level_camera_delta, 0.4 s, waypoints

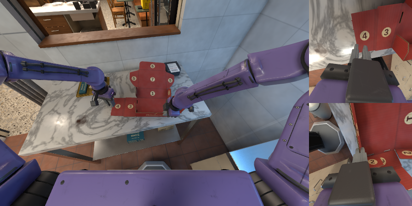R 66 539 301, -28 95 16, -4 -18 98, 2. L -257 504 345, 3 100 0, 97 -2 -23, 14. Base. Head 0 55. Camera 611, 0 82 57, 100 0 0

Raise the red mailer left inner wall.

R503499500499501505498 L456534517499467503500 B500500500
